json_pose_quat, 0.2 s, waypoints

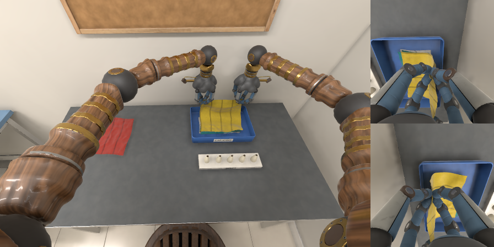R 802 -324 971, 0 0 -100, -72 70 0, 4, tips 0 -13 177, 12 1 177, 2 10 176, -11 -3 176. L 800 -102 971, 0 0 -100, 70 72 0, 0, tips 0 4 178, 13 -1 177, -1 -13 177, -13 0 178. Base. Head 0 52. Camera 115 -3 1641, 61 0 -79, 0 -100 0
{"right": {"position": [0.802, -0.324, 0.971], "rotation": [0.000, -0.388, 0.922, -0.001], "gripper": 0.004, "thumb": [0.000, -0.013, 0.177], "index": [0.012, 0.001, 0.177], "middle": [0.002, 0.010, 0.176], "ring": [-0.011, -0.003, 0.176]}, "left": {"position": [0.800, -0.102, 0.971], "rotation": [0.001, 0.376, 0.927, 0.000], "gripper": 0.000, "thumb": [0.000, 0.004, 0.178], "index": [0.013, -0.001, 0.177], "middle": [-0.001, -0.013, 0.177], "ring": [-0.013, 0.000, 0.178]}, "base": [0.000, 0.000, 0.000], "head": [0.002, 0.909]}

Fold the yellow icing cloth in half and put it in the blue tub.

{"right": {"position": [0.801, -0.324, 0.970], "rotation": [0.002, -0.388, 0.922, -0.002], "gripper": 0.000, "thumb": [0.000, 0.002, 0.167], "index": [-0.013, 0.000, 0.160], "middle": [0.000, -0.012, 0.161], "ring": [0.011, 0.000, 0.160]}, "left": {"position": [0.797, -0.101, 0.971], "rotation": [0.003, 0.376, 0.927, 0.001], "thumb": [0.000, -0.015, 0.165], "index": [-0.013, 0.000, 0.160], "middle": [0.000, 0.012, 0.160], "ring": [0.015, 0.000, 0.159]}}
